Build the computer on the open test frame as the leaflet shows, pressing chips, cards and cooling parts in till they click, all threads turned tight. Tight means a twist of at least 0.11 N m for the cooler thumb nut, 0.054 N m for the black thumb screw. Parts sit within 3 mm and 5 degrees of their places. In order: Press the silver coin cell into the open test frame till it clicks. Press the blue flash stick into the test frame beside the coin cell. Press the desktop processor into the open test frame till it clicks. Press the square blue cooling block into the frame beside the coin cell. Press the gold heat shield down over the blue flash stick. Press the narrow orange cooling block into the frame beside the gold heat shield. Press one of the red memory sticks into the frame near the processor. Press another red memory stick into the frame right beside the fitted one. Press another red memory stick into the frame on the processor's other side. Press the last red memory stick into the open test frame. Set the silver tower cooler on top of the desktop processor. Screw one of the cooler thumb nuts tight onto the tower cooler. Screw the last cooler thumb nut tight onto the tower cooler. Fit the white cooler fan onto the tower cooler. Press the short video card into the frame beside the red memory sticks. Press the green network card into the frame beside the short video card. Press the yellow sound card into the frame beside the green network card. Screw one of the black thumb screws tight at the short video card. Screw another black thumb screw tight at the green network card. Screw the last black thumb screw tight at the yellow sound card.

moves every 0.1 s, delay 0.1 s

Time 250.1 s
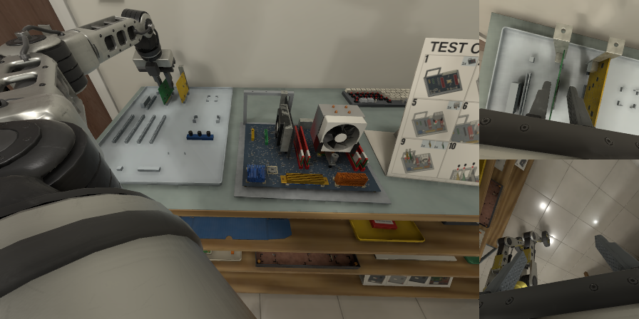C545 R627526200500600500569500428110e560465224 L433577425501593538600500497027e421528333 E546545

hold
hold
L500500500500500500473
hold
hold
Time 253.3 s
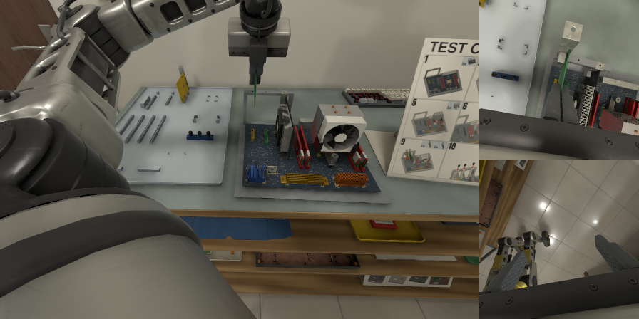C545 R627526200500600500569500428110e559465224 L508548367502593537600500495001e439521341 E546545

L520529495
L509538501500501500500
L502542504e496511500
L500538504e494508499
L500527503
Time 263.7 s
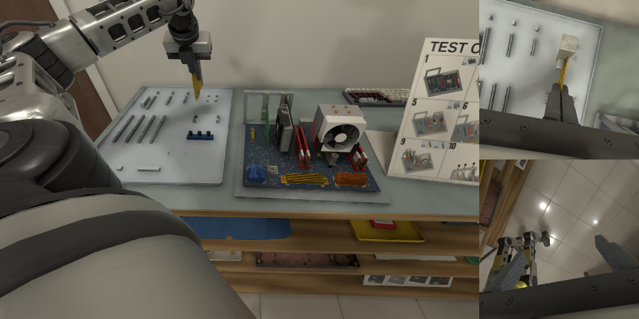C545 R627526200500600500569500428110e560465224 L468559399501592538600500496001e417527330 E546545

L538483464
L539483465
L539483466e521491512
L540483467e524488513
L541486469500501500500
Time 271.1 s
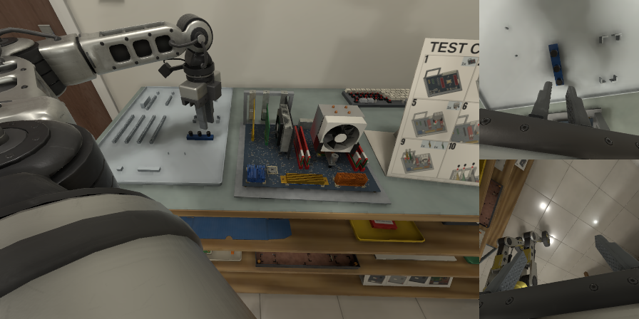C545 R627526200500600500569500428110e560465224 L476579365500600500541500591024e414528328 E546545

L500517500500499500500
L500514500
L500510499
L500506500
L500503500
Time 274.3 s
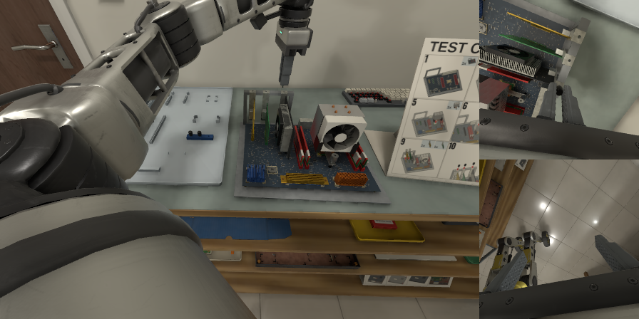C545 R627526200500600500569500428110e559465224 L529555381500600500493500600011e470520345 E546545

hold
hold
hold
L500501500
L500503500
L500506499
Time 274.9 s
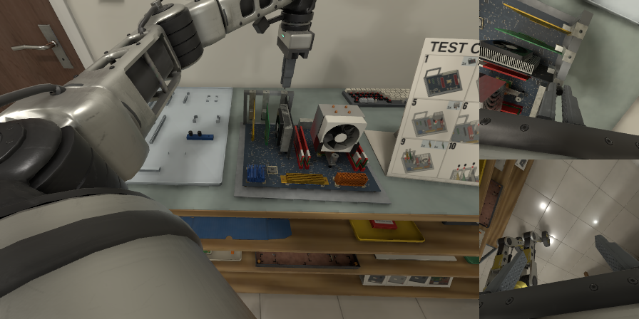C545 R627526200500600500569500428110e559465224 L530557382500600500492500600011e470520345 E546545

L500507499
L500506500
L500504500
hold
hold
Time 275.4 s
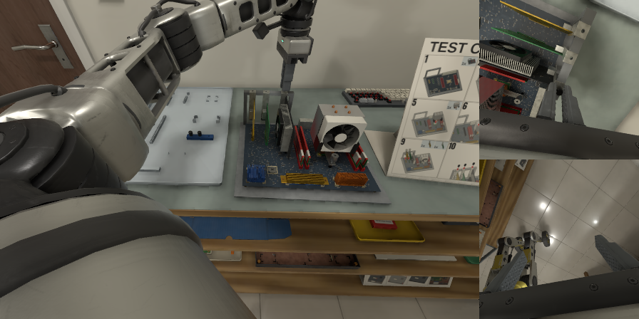C545 R627526200500600500569500428110e559465224 L530559381500600501492499600011e470522345 E546545

L500502500500524500500
L500502500500548500500
L500502500500559500500
L500502500500560501500
L500502500500560501500
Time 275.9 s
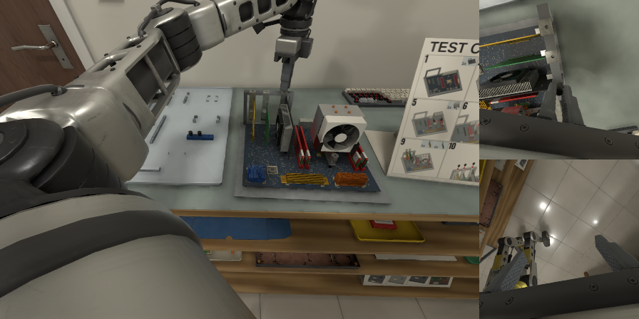C545 R627526200500600500569500428110e559465224 L530559381501600500554499584011e470522345 E546545

L500502500500560500500
L500502500499561500500
L500502500500561500500
L500502500500560500500
L500502500500560500500
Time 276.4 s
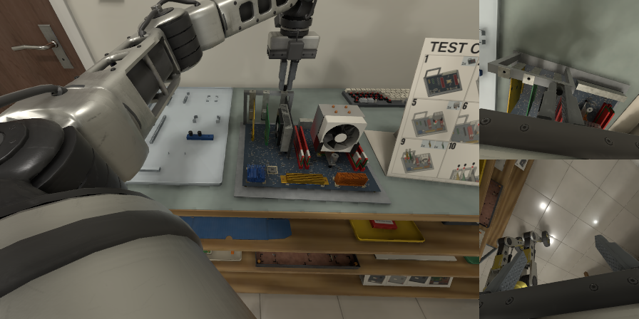C545 R627526200500600500569500428110e559465224 L530559381501600500600500491011e470522345 E546545

L500502500500560501500
L500502500500560500500
L500502500500561500500
L500502500500561500500e499497500
L500502500500560501500
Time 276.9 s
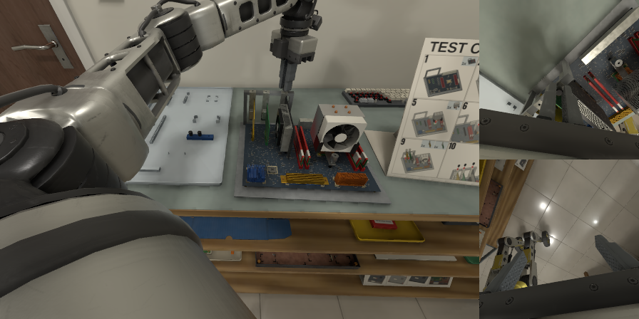C545 R627526200500600500569500428110e559465224 L530559381500600500538500407011e470522345 E546545

L500501500500560500500
L500501500500560500500
L500501500500560500500
L500501500500560501500
L500501500500560500500
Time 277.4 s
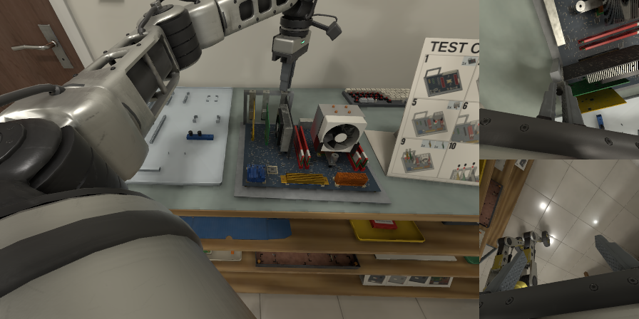C545 R627526200500600500569500428110e559465224 L530559381500600500436500423011e470521345 E546545

L500501500500560500500
L500501500500560500500
L500501500500559501500
L500501500500559500500
L500501500500560500500
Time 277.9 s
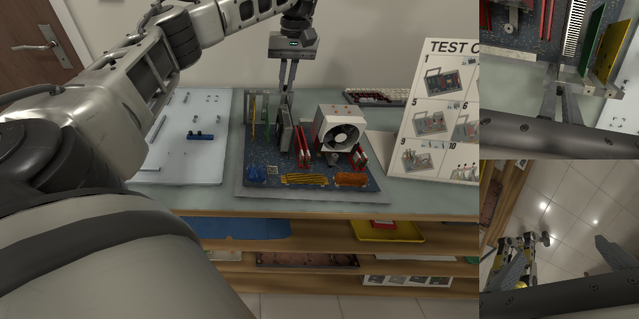C545 R627526200500600500569500428110e559465224 L530559381500600500402500521011e470521345 E546545

L500501500500556500506
L500501500500536501500
hold
L500499500500502500500
hold
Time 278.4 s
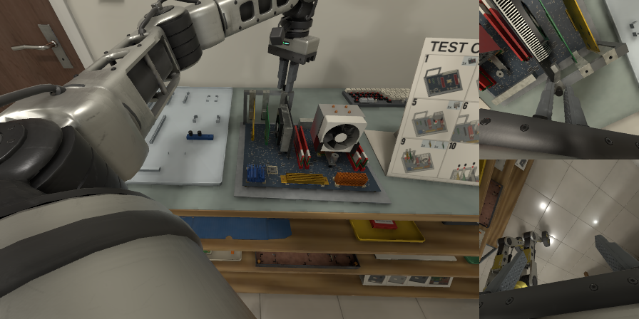C545 R627526200500600500569500428110e559465224 L530560381500600500435500576017e470521345 E546545

hold
hold
L500500500500475500500
L500500500500450500500
L500501500500439500500
L500500500500439500500
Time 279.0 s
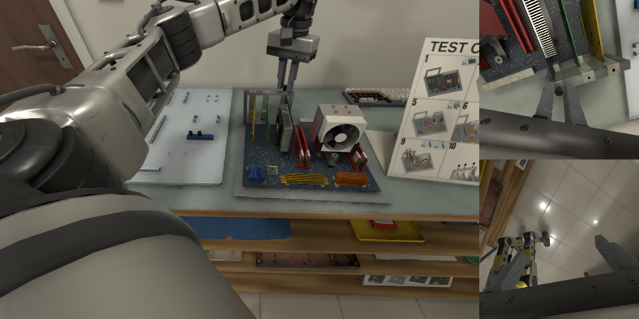C545 R627526200500600500569500428110e559465224 L530559381500600500413500549017e470521345 E546545

L500500500500438500500e500497500
L500500500500438500500
L500500500500439500500
L500500500500439500500
L500500500500438500500
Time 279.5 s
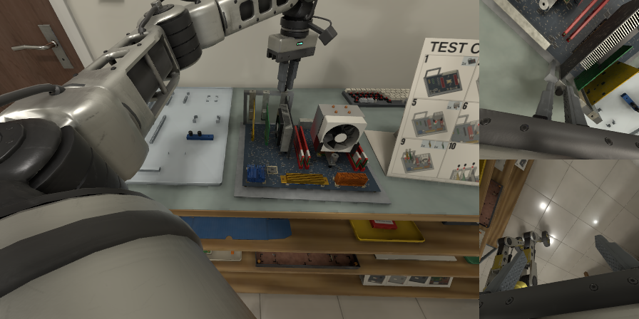C545 R627526200500600500569500428110e559465224 L530560381500600500418500443017e470521345 E546545

L500500500500438500500
L500500500500439500500
L500500500500439500500
L500500500501438500500
L500500500501438500500
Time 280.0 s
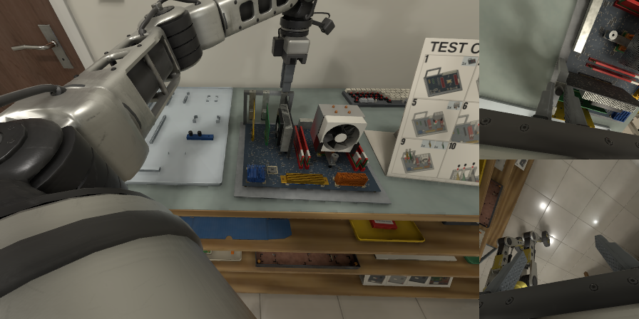C545 R627526200500600500569500428110e559465224 L530560381500600499515499401017e470521345 E546545

L500500500500438500500
L500501500500439500500
L500501500500439500500
L500500500500438500500e500497500
L500500500500438500500
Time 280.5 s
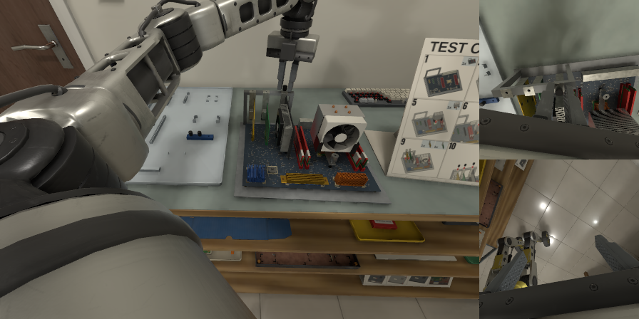C545 R627526200500600500569500428110e559465224 L530560381500600500596500471017e470522345 E546545

L500500500500439500500
L500500500500439500500
L500500501500438500500
L500500500500438500500
L500500500500438500500
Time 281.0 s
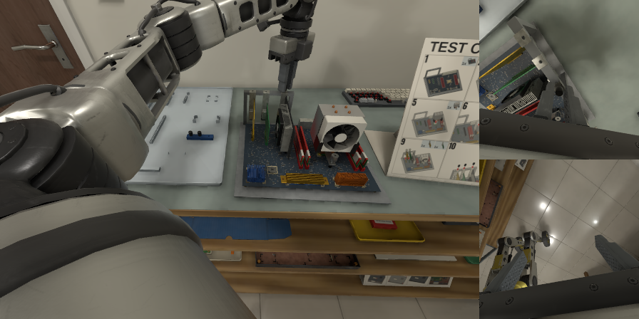C545 R627526200500600500569500428110e559465224 L530560381500600500567500574017e470521345 E546545

L500500500500439500500
L500500500500443500491
L500500500500463500500
hold
L500500500500498500500
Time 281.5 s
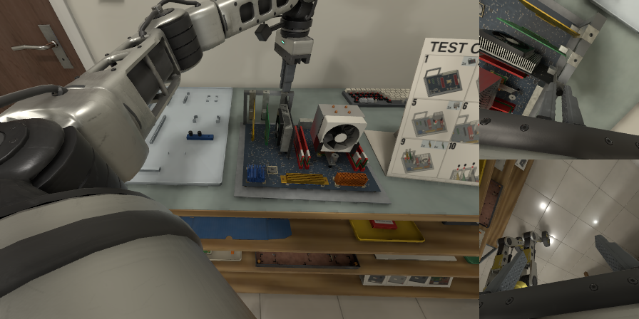C545 R627526200500600500569500428110e559465224 L530560381500600500476500597011e470522345 E546545

hold
hold
L500500500500525500500
L500500500500550500500
L500500500500561500500
L500500500500561500500
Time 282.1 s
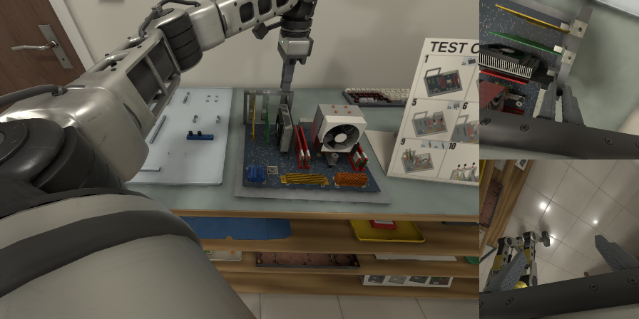C545 R627526200500600500569500428110e559465224 L530560381500600500508500600011e470522345 E546545

L500500500500561500500
L500500500500562500500
L500500500500562500500
L500500500500561500500
L500500500500561500500
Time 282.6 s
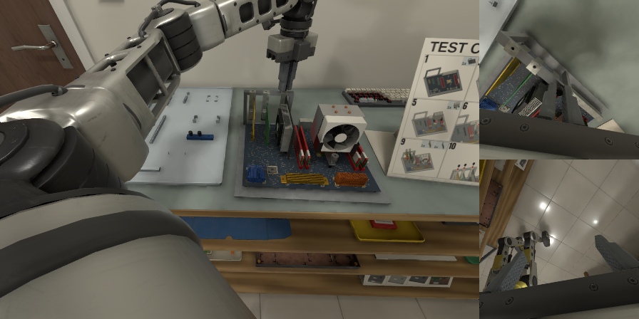C545 R627526200500600500569500428110e559465224 L530560381500600500593500536011e470522345 E546545

L500500500500562500500
L500500500500562500500
L500500500500562500500
L500500500500561500500e500496500
L500500500500561500500
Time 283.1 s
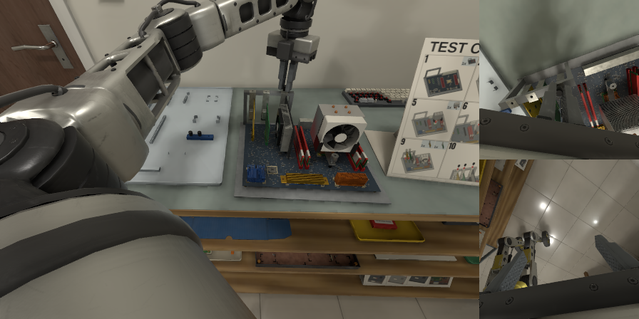C545 R627526200500600500569500428110e559465224 L530560381500600500573500431011e470522345 E546545

L500500500500562500500
L500500500500562500500
L500500500500561500500
L500500500500561500500
L500500500500562500500
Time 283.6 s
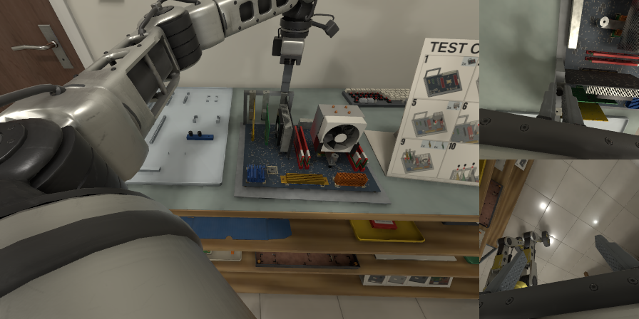C545 R627526200500600500569500428110e559465224 L530560381500600500470500405011e470521345 E546545

L500500500500562500500
L500500500500562500500
L500500500500562500500
L500500500500561500500
L500500500500561500500
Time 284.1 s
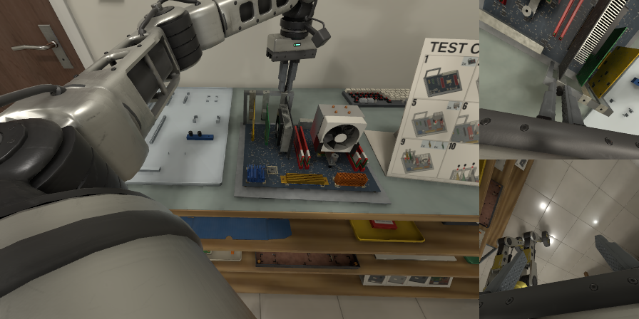C545 R627526200500600500569500428110e559465224 L530560381500600500401500486011e470521345 E546545

L500500500500562500500
L500500500500558500510
L500500500500537500506
hold
L500500500500502500500
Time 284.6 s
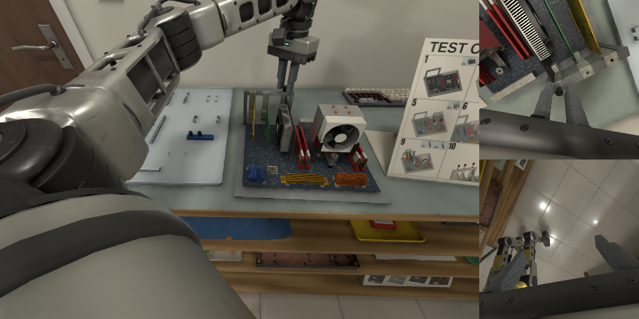C545 R627526200500600500569500428110e559465224 L530560381500600500434500575017e470521345 E546545

hold
hold
L500500500500475500500
L500500500500450500500
L500500500500439500500
L500500500500439500500
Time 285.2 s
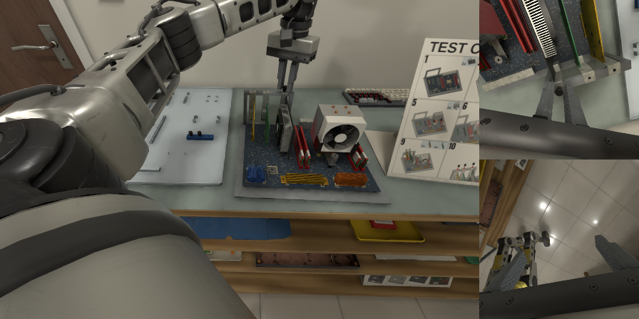C545 R627526200500600500569500428110e559465224 L530560381500600500413500549017e470521345 E546545

L500500500500438500500e500497500
L500500500500438500500
L500500500500438500500
L500500500500439500500
L500500500500439500500
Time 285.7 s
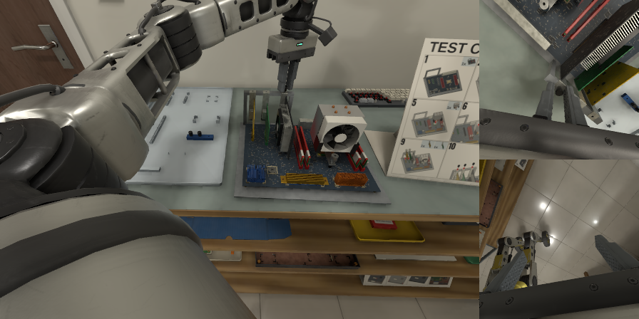C545 R627526200500600500569500428110e559465224 L530560381500600500418500443017e470521345 E546545

L500500500500439500500
L500500500500438500500
L500500500500438500500
L500500500500438500500
L500500500500439500500
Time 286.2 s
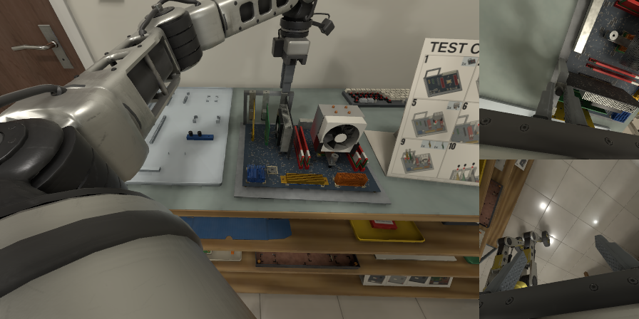C545 R627526200500600500569500428110e559465224 L530560381500600500516500401017e470521345 E546545

L500500500500439500500
L500500500500438500500
L500500500500438500500
L500500500500439501500e500497499
L500500500500439501500
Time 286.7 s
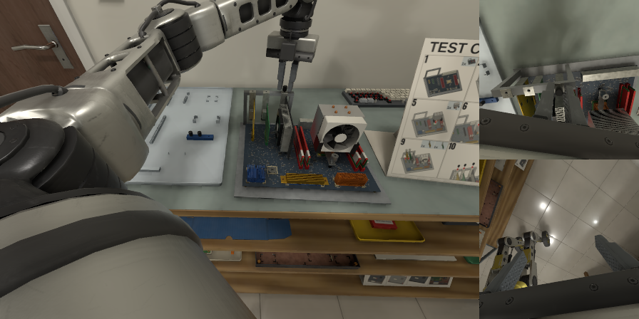C545 R627526200500600500569500428110e559465224 L530560381501600500596499472017e470522345 E546545

L500500500500438500500
L500500500500438500500
L500500500500439500500
L500500500500439500500
L500500500500438500500
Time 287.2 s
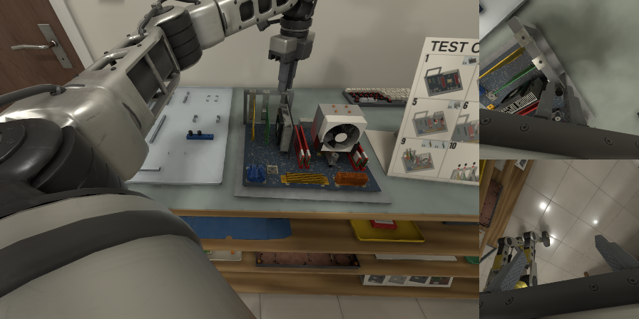C545 R627525200500600500569500428110e559465224 L530560381500600500567500574017e470521345 E546545

L500500500500438500500
L500500500500443500491
L500500500500464500500
L500500500500486500500
hold
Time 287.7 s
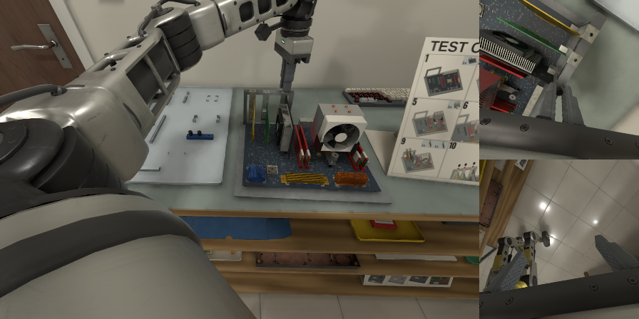C545 R627525200500600500569500428110e559465224 L530559381500600500476500597011e470521345 E546545

hold
hold
L500500500500525500500
L500500500500550500500
L500500500500560500500
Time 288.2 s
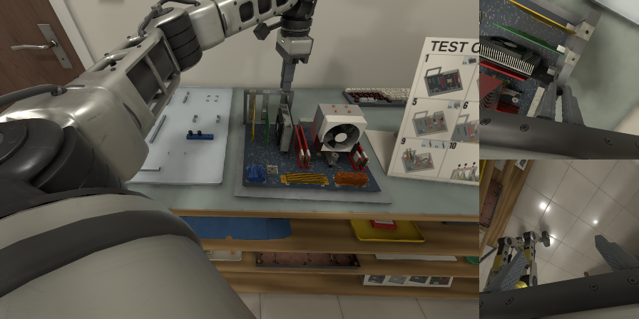C545 R627525200500600500569500428110e559465224 L530559381500600500498500600011e470521345 E546545

L500500500500561500500
L500500500500562500500
L500500500500562500500
L500500500500562500500
L500500500500561500500
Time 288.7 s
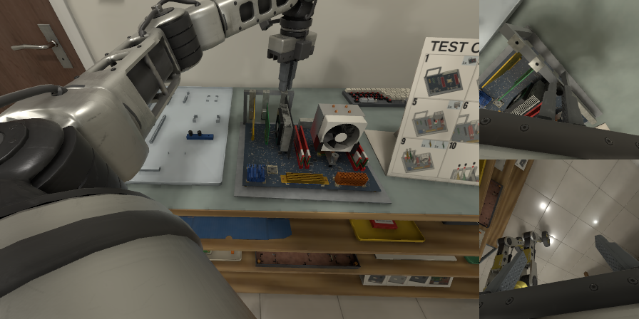C545 R627525200500600500569500428110e559465224 L530560381500600500589500546011e470521345 E546545

L500500500500561500500
L500500500500562500500
L500500500500562500500e500496500
L500500500500562500500
L500500500500561500500
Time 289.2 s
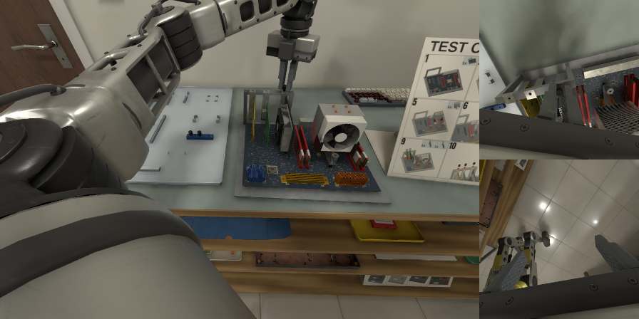C545 R627526200500600500569500428110e559465224 L530560381500600500580500440011e470521345 E546545

L500500500500561500500
L500500500500562500500
L500500500500562500500
L500500500500562500500
L500500500500561500500
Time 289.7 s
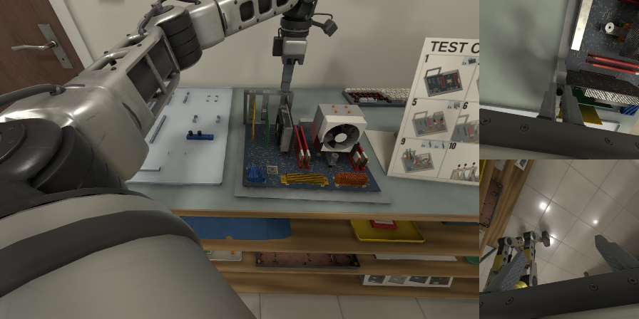C545 R627526200500600500569500428110e559465224 L530560381500600500480500402011e470521345 E546545

L500500500500561500500
L500500500500562500500
L500500500500562500500
L500500500500562500500
L500500500500561500500
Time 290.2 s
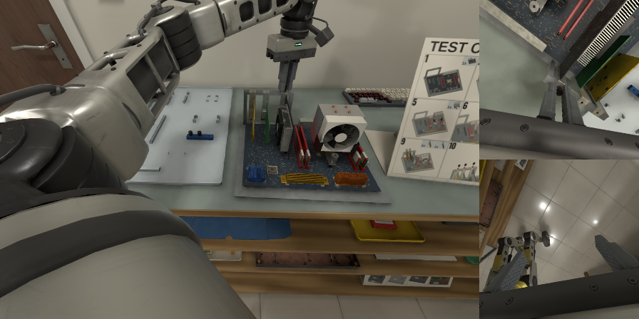C545 R627526200500600500569500428110e559465224 L530560381500600500403500475011e470521345 E546545

L500500500500561500500
L500500500500562500500
L500500500500558500506
L500500500500537500500
hold
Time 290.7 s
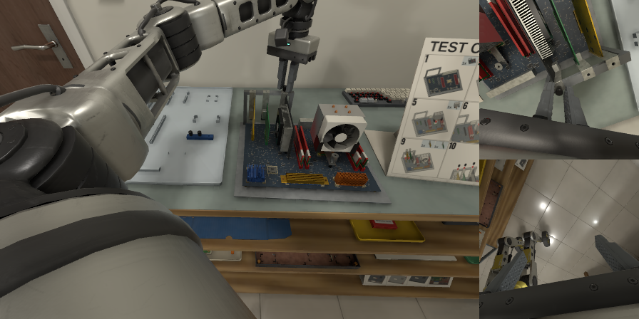C545 R627526200500600500569500428110e559465224 L530560381500600500431500573017e470521345 E546545

hold
hold
L500500500500475500500
L500500500500450500500
L500500500500439500500e500497500
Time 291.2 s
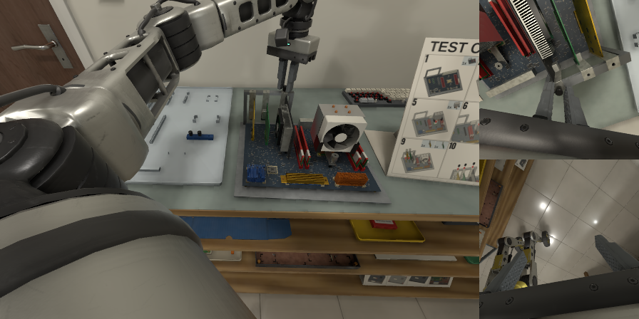C545 R627526200500600500569500428110e559465224 L530560381500600500419500558017e470521345 E546545

L500500500500439500500
L500500500500439500500
L500501500499438500500
L500500500500438500500
L500500500500439500500
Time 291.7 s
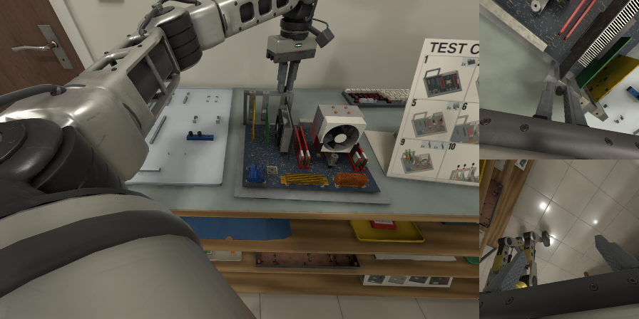C545 R627526200500600500569500428110e560465224 L530560382500600500412500452017e470521345 E546545

L500500499500439500500
L500500500500438500500
L500500500500438500500
L500500500500439500500
L500500500501439500500
